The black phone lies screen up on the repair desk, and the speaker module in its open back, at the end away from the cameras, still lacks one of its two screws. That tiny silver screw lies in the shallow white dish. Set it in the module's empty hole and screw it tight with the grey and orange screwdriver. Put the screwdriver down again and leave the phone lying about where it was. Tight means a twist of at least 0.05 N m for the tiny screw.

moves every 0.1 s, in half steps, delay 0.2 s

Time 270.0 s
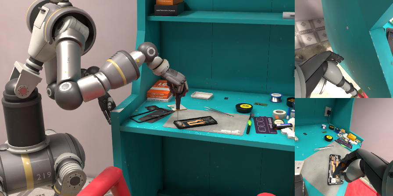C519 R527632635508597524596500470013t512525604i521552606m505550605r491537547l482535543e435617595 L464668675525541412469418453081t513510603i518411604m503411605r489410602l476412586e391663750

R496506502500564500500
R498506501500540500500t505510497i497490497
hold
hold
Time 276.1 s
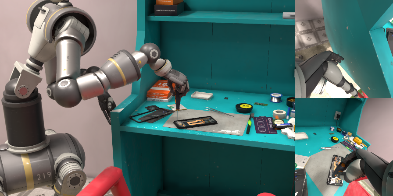C519 R527632635499597525600500502014t515524604i520552606m505549604r491537547l482535543e435614593 L464668675525541412469418453081t513510603i518411604m503411605r489410602l476412586e391663750

R505502506500416500500
R505502506499416498500
R505502506499416498500
R503502505500422500500
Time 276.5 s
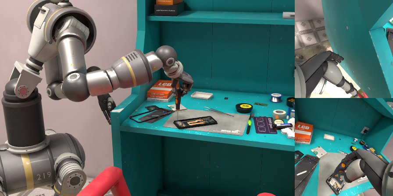C519 R528632636485597520580500560014t513524604i520552606m505549605r491537547l482535543e443609592 L464668675525541412469418453081t513510603i518411604m503411605r489410602l476412586e391663750

R502500504500452500500
R500500500500482500500
hold
hold
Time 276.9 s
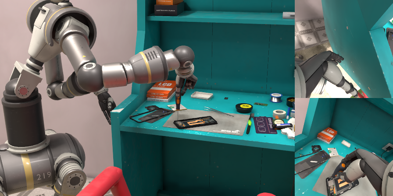C519 R528632636477597512545500589014t513524604i520552606m505549605r491537547l482535543e455601593 L464668675525541412469418453081t513510603i518411604m503411605r489410602l476412586e391663750

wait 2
R500504500
R500508500500504500500
R499506498500526500500
R498506496500550500500
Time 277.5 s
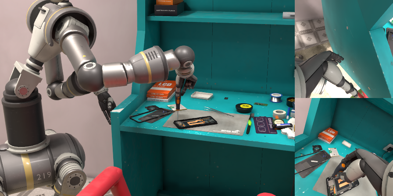C519 R528632636478597512545500589014t513524604i520552606m505549605r491537547l482535543e455601593 L464668675525541412469418453081t513510603i518411604m503411605r489410602l476412586e391663750

R495506496500562500500
R495506496500564500500
R495506496500564500500
R495506496501564502500
